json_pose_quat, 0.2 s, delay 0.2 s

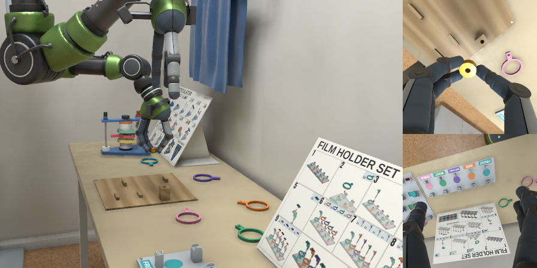R 301 -471 401, 0 1 -100, 14 99 1, 126, tips 0 -75 146, 12 74 147, -12 74 147. L 404 8 163, -3 3 -100, 70 -71 -4, 16, tips 0 16 145, 12 -17 147, -12 -17 146. Base. Camera 87 -1195 481, 35 91 -22, 93 -35 3
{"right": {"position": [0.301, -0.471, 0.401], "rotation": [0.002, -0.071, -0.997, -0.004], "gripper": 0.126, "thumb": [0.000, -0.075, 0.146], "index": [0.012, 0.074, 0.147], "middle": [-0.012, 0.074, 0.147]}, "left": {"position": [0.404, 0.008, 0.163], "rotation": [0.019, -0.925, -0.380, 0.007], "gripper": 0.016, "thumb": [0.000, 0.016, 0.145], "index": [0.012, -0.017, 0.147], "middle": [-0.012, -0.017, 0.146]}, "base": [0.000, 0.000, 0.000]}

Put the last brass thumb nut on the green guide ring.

{"right": {"position": [0.301, -0.470, 0.401], "rotation": [0.003, -0.071, -0.997, -0.003]}, "left": {"position": [0.424, 0.111, 0.194], "rotation": [0.021, -0.856, -0.517, 0.009], "gripper": 0.001, "thumb": [0.000, 0.005, 0.141], "index": [0.012, -0.006, 0.143], "middle": [-0.012, -0.009, 0.143]}}
